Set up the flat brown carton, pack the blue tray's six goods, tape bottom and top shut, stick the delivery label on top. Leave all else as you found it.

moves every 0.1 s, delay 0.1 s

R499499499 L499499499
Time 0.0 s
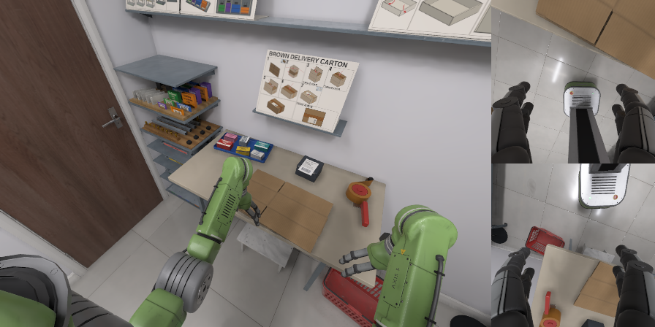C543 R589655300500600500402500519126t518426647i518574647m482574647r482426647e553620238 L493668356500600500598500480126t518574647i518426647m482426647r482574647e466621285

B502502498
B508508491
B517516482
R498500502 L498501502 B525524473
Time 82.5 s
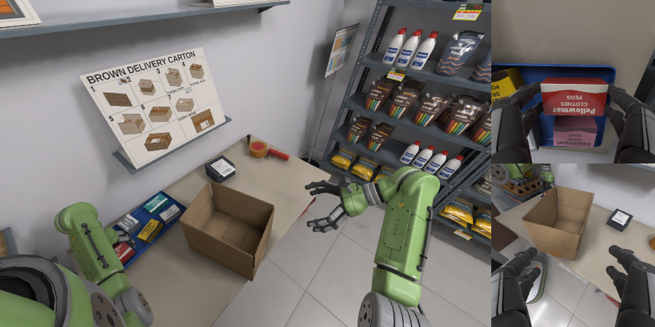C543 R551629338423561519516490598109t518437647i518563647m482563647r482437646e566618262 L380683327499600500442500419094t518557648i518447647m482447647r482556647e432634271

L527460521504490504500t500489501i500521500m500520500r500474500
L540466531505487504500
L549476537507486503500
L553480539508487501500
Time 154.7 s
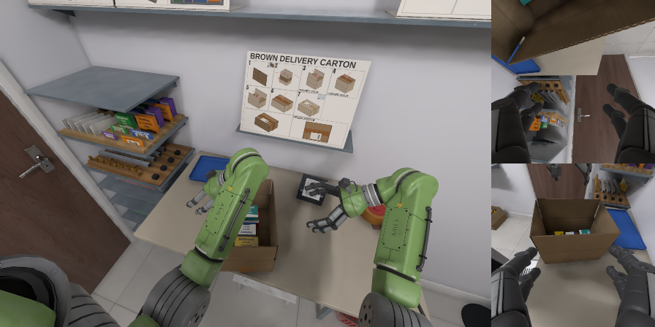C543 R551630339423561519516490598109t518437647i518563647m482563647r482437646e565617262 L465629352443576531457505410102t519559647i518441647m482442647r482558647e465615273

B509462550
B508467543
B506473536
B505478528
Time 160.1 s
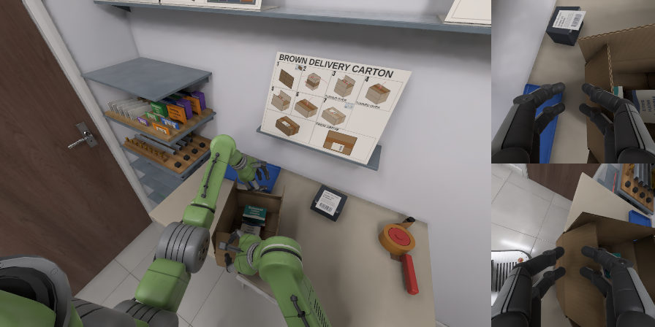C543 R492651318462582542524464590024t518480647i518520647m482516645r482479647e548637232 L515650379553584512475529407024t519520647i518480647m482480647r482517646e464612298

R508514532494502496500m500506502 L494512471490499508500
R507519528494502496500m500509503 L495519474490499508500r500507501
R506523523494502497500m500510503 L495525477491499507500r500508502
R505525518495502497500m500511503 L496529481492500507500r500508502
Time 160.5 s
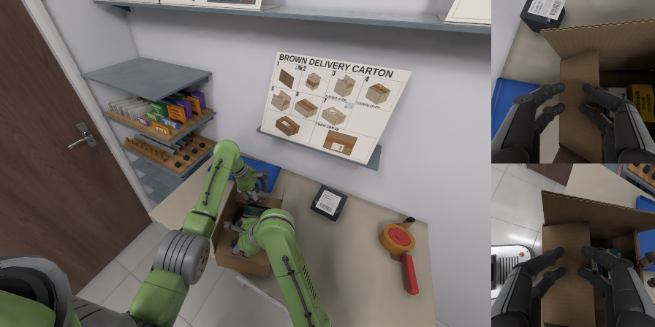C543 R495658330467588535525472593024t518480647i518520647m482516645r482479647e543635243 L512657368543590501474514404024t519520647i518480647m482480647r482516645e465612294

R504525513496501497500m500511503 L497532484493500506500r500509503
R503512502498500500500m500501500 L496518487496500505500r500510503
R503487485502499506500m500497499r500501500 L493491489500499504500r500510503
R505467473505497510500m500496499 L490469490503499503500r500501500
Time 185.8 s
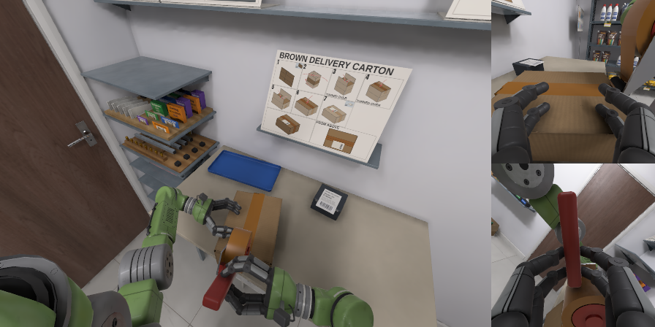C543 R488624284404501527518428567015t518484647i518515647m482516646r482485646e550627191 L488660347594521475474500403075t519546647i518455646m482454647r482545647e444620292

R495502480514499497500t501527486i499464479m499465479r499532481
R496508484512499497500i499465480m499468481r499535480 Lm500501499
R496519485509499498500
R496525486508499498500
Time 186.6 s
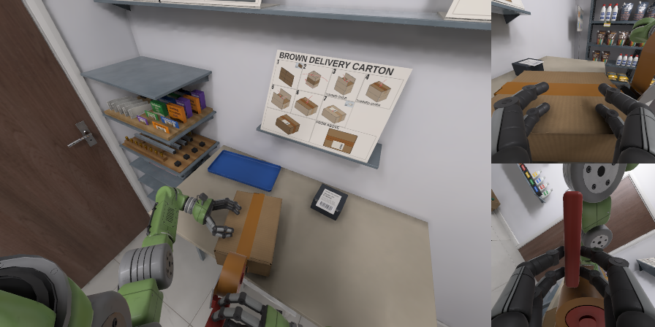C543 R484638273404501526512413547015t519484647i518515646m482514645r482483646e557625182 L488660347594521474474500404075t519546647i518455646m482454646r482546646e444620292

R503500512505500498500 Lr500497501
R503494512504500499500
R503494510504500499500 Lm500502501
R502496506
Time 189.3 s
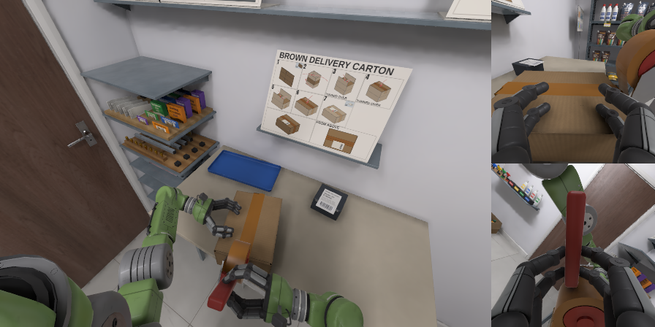C543 R488634286403501526519434573015t519485646i518516647m482514645r482482646e549630192 L488660347594521474474500403075t519546647i518455646m482455646r482547647e444620292

R501445504496501500500i501463479m501470483r501537479
R505446512497501498500
R512459524502502490500
R519475534507504482500 Lm500503500
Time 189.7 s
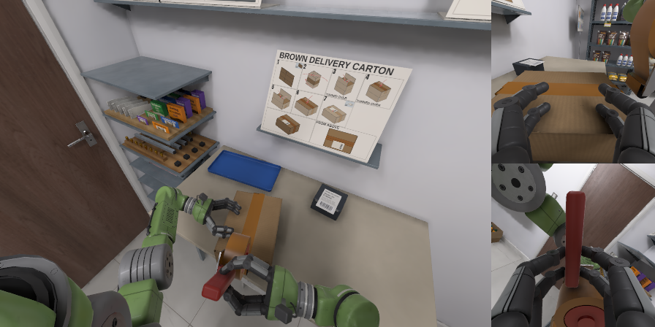C543 R489613288404504527519438576015t518485646i518516647m482514646r482483646e548629199 L488660347594521475474500403075t519546647i518455646m482455647r482546647e444620292

R524495539510504477500
R527511539509504476500 Lr500497500
R531524539508504475500
R534530537507504474500 Lr500496500
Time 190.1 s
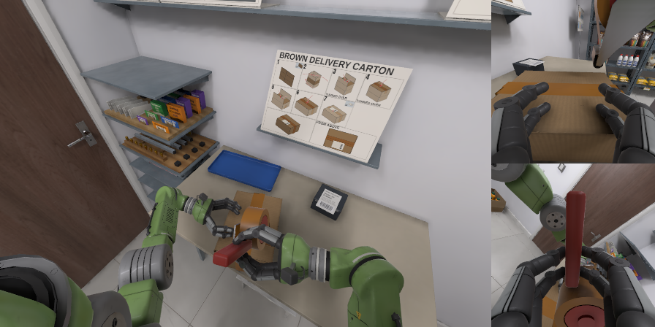C543 R500614304411531534500427568015t518485646i518516647m482514646r482483646e547631217 L488660347594521475474500403075t519546647i518455646m482455647r482547647e444620292

R538534535506503473500 Lm500502500
R543535533505502472500
R548535530505501472500 Lr500495501
R551533526505501473500
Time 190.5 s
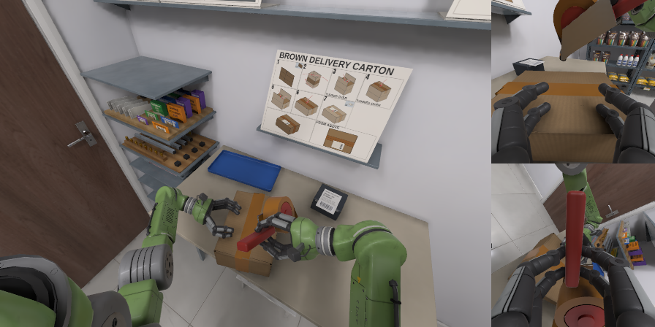C543 R517629318429559539475427564015t518485646i518516647m482514646r482483646e549631230 L488660347594521475474500403075t519546647i518455646m482455647r482546646e444620292

R555532521504500474500 Lm500501500
R559529517503499475500
R561527513502498476500
R563525510501496478500 Lr500494500
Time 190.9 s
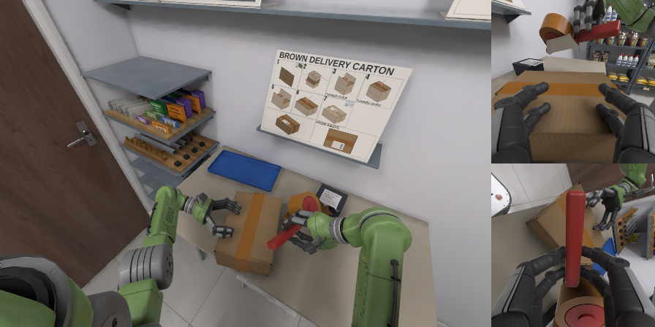C543 R541642327453578542451438561015t518485646i518516647m482514646r482483646e551631238 L488660346594521474474500403075t519546647i518455646m482455647r482546647e443620292

R564522506500495480500
R565520502500494482500
R565519499499493483500i501463480m501468482r501537479
R566518497498493484500
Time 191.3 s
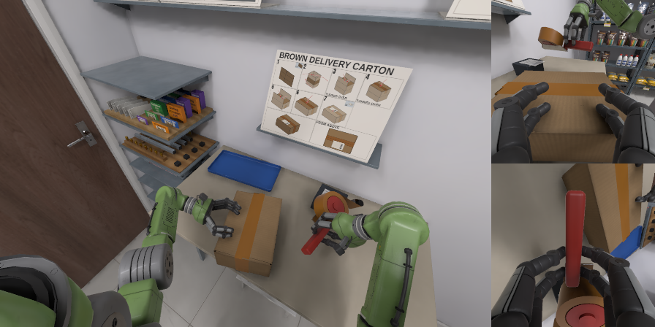C543 R568651328471588538432453557015t518485646i518516647m482515646r482483646e556632245 L488660346594521474474500403075t519546647i518455646m482455647r482546647e443620292

R566517495497492486500
R567516493496492487500i501463479m501467481r501536479 Lm500501500
R567514493495492487500 Lr500493500
R566513492494492487500 Lm500500499
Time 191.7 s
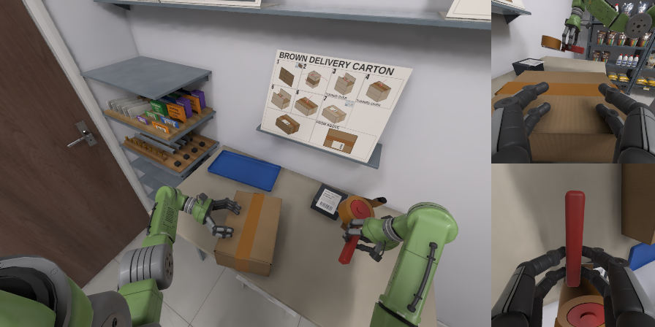C543 R596658326484594530419470551015t518485646i518517647m482515646r482484646e566631253 L488660346594521474474500403075t519546647i518455646m482455647r482546647e443620292

R566513492493493488500
R566513491492493489500 Lm500499500
R565516490490493491500 Lm500500501
R562519490489493493500
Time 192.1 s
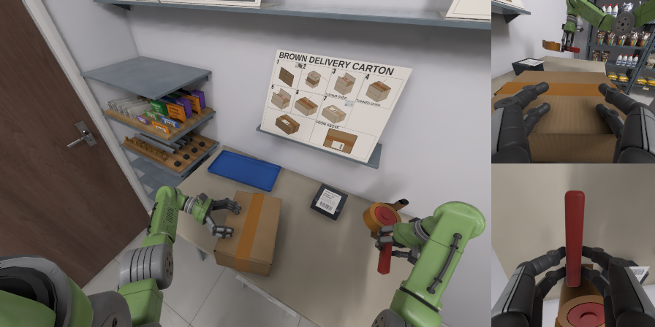C543 R624664322495598517411488544015t518485646i518517647m482515647r482484646e579628261 L488660346594521474473500404075t519546647i518455646m482455646r482546646e443620292

R552525490490494495500i501463479m501466480r501535479 Lr500493500
R539529492492495496500
R522532494495497497500 Lr500492500
R509531497
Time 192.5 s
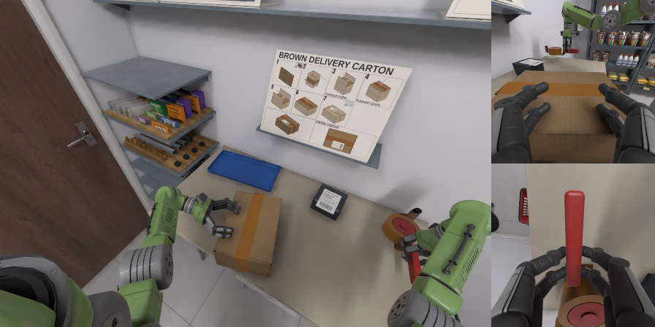C543 R644675318499600501408499538015t518485646i518517647m482515647r482484646e588626267 L488660346594522475474500403075t519546647i518455646m482455647r482546646e443620291

R501528499 Lm500499500
R499523500
R498514501
Lr500492500
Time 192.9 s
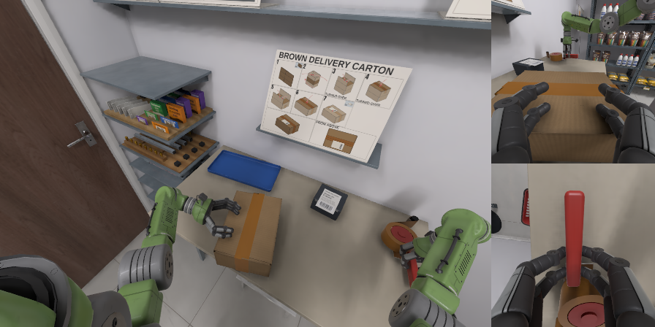C543 R646686317500600500408500538015t518485646i518517647m482515647r482484646e588628266 L488660346594522475474500403075t519546647i518455646m482455646r482546646e443620292

R498501500 Lr500491500
Re499509501
Re499508502
Re501506501
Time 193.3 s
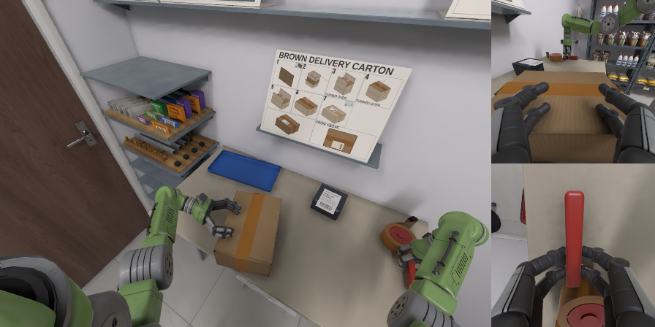C543 R646686317500600501407500538015t518485646i518517647m482515646r482484646e588629266 L488660346594522475474500403075t519546647i518455646m482455646r482546646e443620292

hold
Lm500499501
R499500500499500500500t500519491i501471486m501473486r501528486 Lt500497500i500503500m500503500r500492500
Rt500507498i500489497m500490497r500510497 Lt500492500i500509500m500509500r500490500
R499498500t500499500i500501500m500501500r500499500 Lt500488500i500512500m500512500r500487500
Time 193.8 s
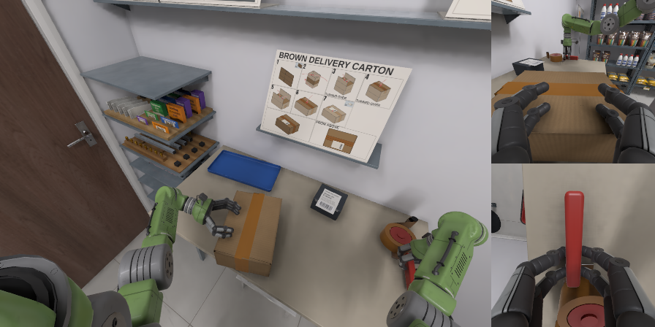C543 R646687317500600500408500538016t518485647i518517647m482516647r482484646e588629266 L488660346594521475474500403069t519543647i518458646m482455646r482546646e443620292

R499497500t500499500m500501500r500499500 Lt500488500i500512500m500512500r500488500
R499492500t500499499i500501499m500502499r500499499 L500505497t500488500i500512500m500512500
R498474501501501499500t500499499i500502499r500499499 L499493498501499501500t500488500i500512500m500512500
R496456502502503498500t500495500i500505500m500506500r500495500 L498480500t500488500i500512500m500512500r500499500
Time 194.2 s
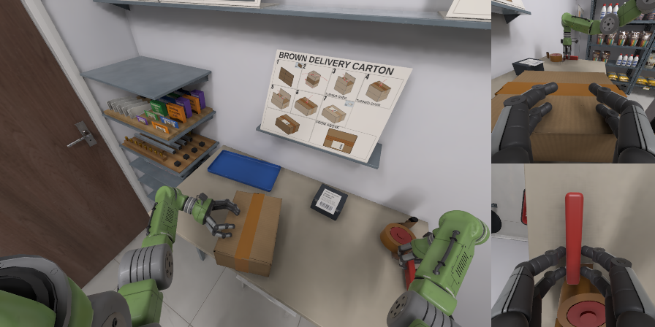C543 R645682317501600501408500539021t518482646i518519647m482518646r482481646e588628265 L488659346594522475474500403039t519527647i518472646m482462647r482540647e443620290

R488452505505510495500t500491500i500507500m500507500r500492500 L497475502502498501500t500488500i500512500m500511500r500506500
R479459508508518493500t500493500i500505500r500495500 L497481501502499501500t500488500i500512500m500512500
R471473513510523492500t500497500i500502500m500503500r500498500 L499490501502500501500t500495500i500507500m500512500
R467484518511525492500 L501496503502501501500t500495500i500505500m500513500
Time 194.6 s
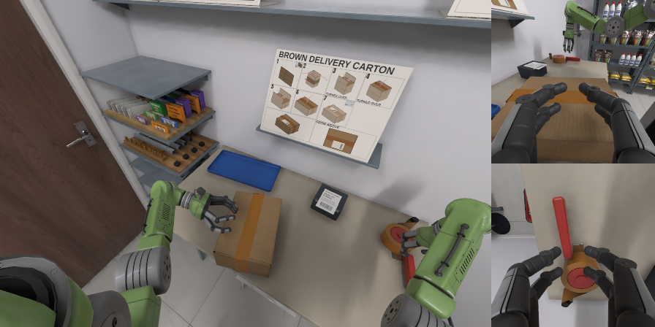C543 R639665321512599510419504558035t518474647i518525647m482525646r482475646e580629263 L487652347594525477476502403012t519513647i518486647m482477647r482545647e443617288

R465493522511525492500 L502500505501501502500i500503500m500512500
R464497524512525492500 L502501506501501502500t500493498i500509497m500507497r500489500
R463500524513525493500 L503500506501501502500t500499500i500502500m500502500r500498500
R463501523515524494500 L503499504t500501500m500503500r500494500
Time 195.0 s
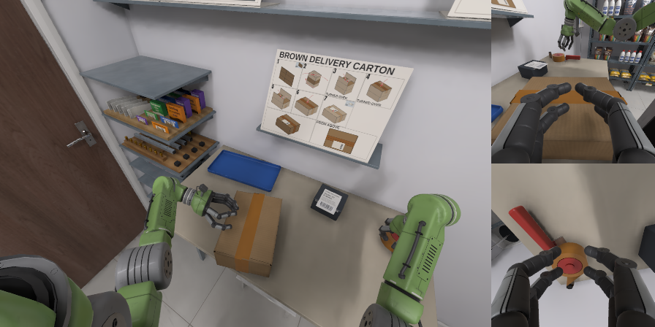C543 R625663331529594519445500584034t518475647i518525647m482525646r482475646e568634259 L488652349593527476474503403001t519508646i518492645m482487645r482540647e444616290

R464501522516523495500 L503498504500501502500m500502501r500492500
R465502521517522495500 L503499504500501502500r500488500
R465503521518521495500 L504499505501501502500r500488500
R466504521520520495500 L504500505r500488500
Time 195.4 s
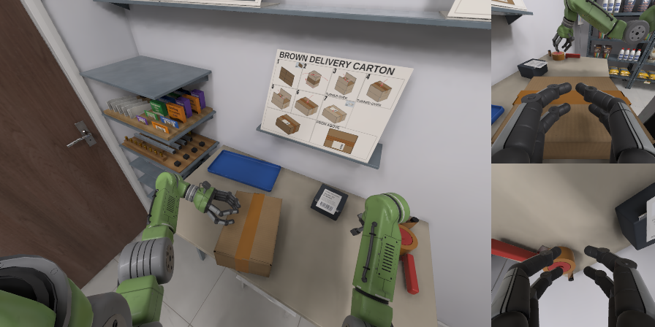C543 R611664341543585528474482595034t518475647i518525647m482525646r482475646e558639256 L490652352592530474472502404005t519511646i518490646m482489646r482530647e445616293

R465505521521519495500 L504499506r500488500
R464506520523517495500 L504499506500500501500r500488500
R464506519524514495500 L504498506r500488500
R465508518526512496500 L504499506500499500500t500493497i500510496m500511496r500491496
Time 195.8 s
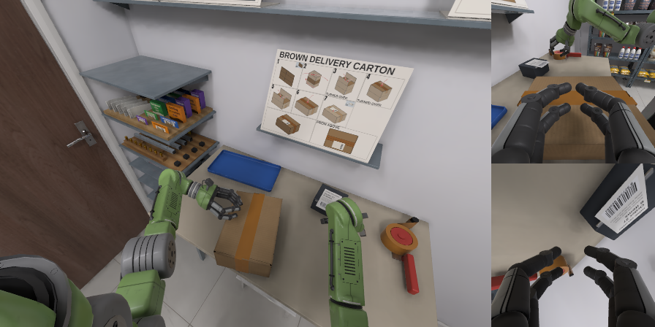C543 R597666350558571541495453588034t518475647i518525647m482525646r482475646e551642251 L492652354592531474472502404005t519511646i518490646m482489646r482517647e445615296

R468509515527509497500 L505499506t500500501i500499500m500500501r500498500
R472510512528507498500 L505499505500499500500t500501500i500499500m500500501r500499500
R476510508529504500500 L505497505499498499500t500503502i500496502m500495502r500499502
R479511505529501502500 L505497505t500501500
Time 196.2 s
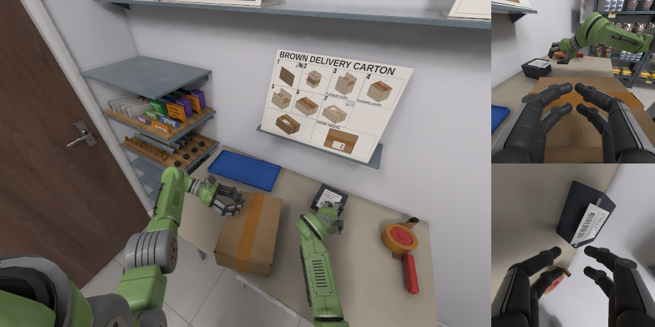C543 R585669357565549557502423564034t518475647i518525647m482525646r482475646e548646244 L494651357592530475474502404004t519510646i518491646m482491647r482513646e446615298

R483511502529499503500 L505498505499499498500t500501500
R485511500529498504500 L505497505500499498500
R486511500529497505500 L504497504499499498500
R487510500527497506500 L504496504499499498500
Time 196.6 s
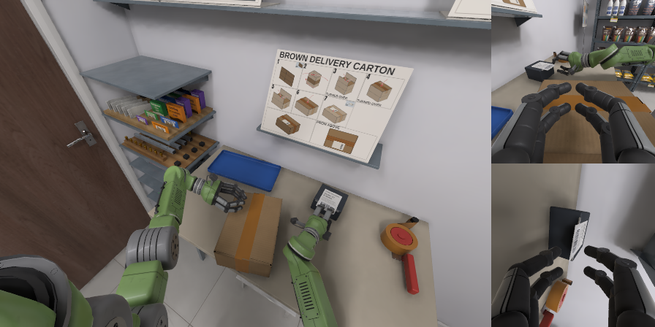C543 R577673358562526574506404528034t518475647i518525647m482525646r482475646e548649236 L495650360593527476475501403006t519511646i518489647m482489647r482511647e446615300

R492506500517498504500 L503497503
hold
R501499499
hold
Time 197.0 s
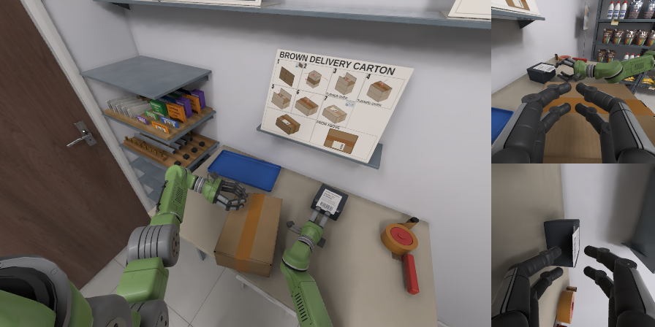C543 R575674359560517578509401514034t518475647i518525647m482525646r482475646e548650234 L496650361594525476475501403006t519511646i518489647m482489647r482511647e446615301

L500499498
hold
R501499498
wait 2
R501499499
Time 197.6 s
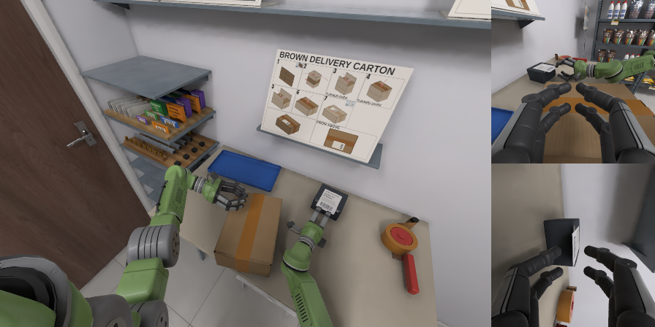C543 R575674358560516578509401514034t518475647i518525647m482525646r482475646e548650234 L496650361594526476475501403006t519511646i518489647m482489647r482511647e446615301

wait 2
R507503508504499498500t500505500i500494500m500495500r500504501e499492511 Le500494503
R513507517506499497500e499492521
R515506520505499497500t500505500i500494500r500504500
R513504517503499498500t500505500i500494500m500495500r500506500 L500501499499500500500
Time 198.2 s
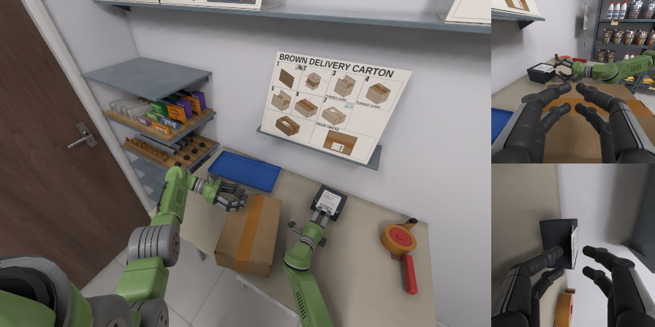C543 R579678363560511579506401508025t518479647i518520647m482521646r482478647e548650241 L496652361594525476475501403006t519511646i518489647m482489647r482511647e446615302

R510499512t500505500i500494500m500496500r500506500
R507499507t500505500i500494500m500495500r500505500
R504499503t500505500i500494500m500495500r500506500
Rt500505500i500494500m500495500r500506500
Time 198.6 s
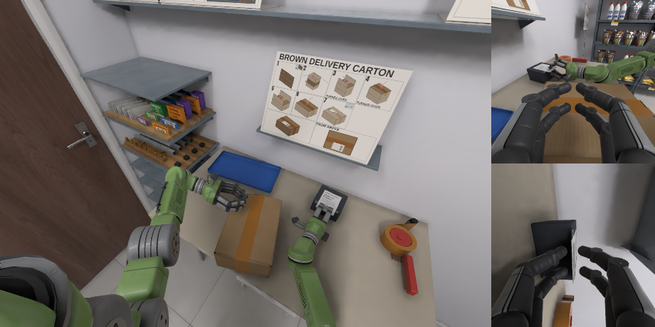C543 R582678368559508580505400507012t518485647i518514647m482516646r482484647e548649244 L496652361594525476475500403006t519511646i518489647m482489647r482511647e446615301

Rt500505500i500494500m500495500r500506500
Rt500505500i500494500m500495500r500506500
Rt500505500i500495500m500495500r500506500
Rt500505500m500495500r500506499
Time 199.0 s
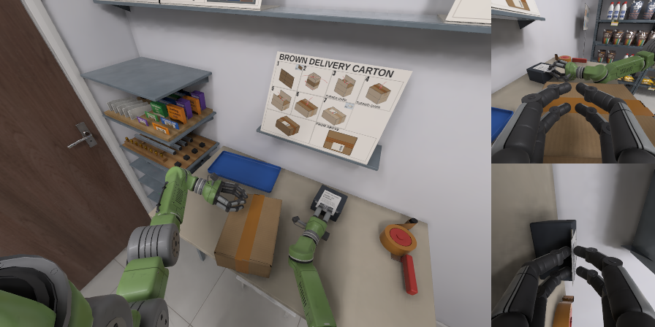C543 R583678368559508580505400507000t518492647i518507647m482510647r482491647e548649244 L496652361594525476475500403006t519511646i518489647m482489647r482511647e446615302

Ri500499499m500495500
Rt500505498i500491496m500494497r500507497
Rt500514492i500476487m500481489r500520489
R499499498t500522486i500465477m500470480r500532479
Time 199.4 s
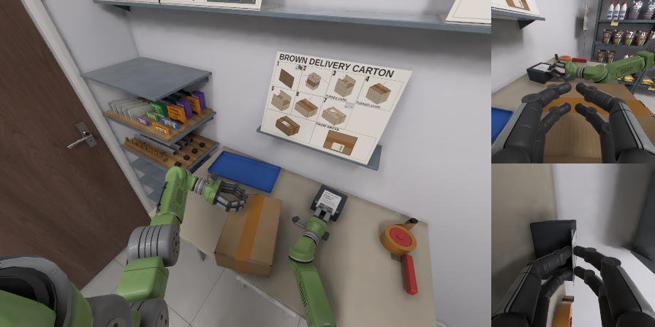C543 R583678368559508580505400507000t518494647i518507647m482507646r482494647e548649244 L496651361594525476475500403006t519511646i518489647m482489647r482511647e446615302

R496498494t500524485i500463474m500467478r500534476
R492496489m500468479
R489492483499500501500r500532477
R487487481r500532478
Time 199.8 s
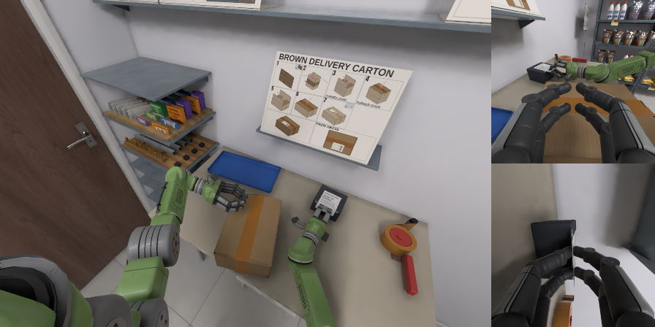C543 R580677365559509580505400507000t518495646i518505647m482506645r482496646e548649240 L496652361594525476475500403006t519511646i518489647m482489647r482511647e446615301

R484476478498500502500
R481465476496499503500
R474460476496496503500
R467463477498493502500
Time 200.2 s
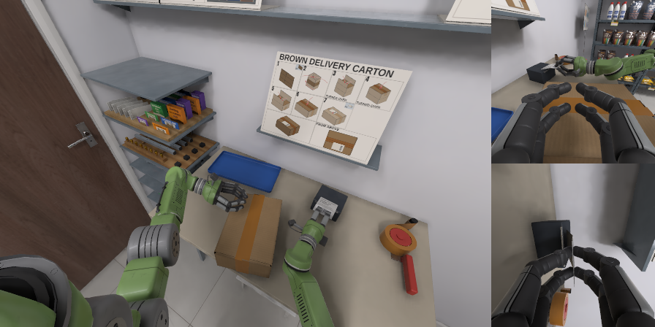C543 R573666357558515580509401512000t518495646i518505647m482506645r482496646e549649229 L496652361594525476475500403006t519511646i518489647m482489647r482511647e446615302

R460469479499491501500
R456475482499491500500
R454478484499491500500
R453478485499491500500
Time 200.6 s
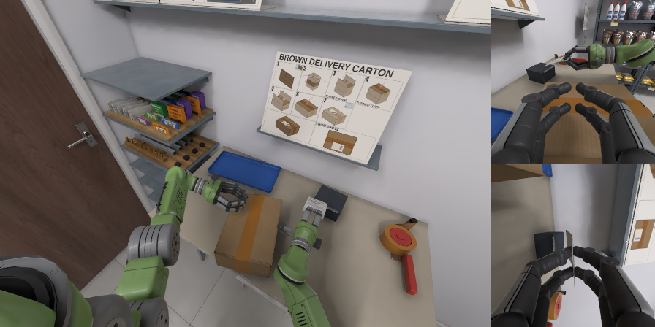C543 R556654349547518586509402515000t518495646i518505647m482506645r482496646e552647222 L496651361594525476475500403006t519511646i518489647m482489647r482511647e446615302

R452478485499491500500
R452478485499491500500
R452482484499490501500
R451489483497490501500
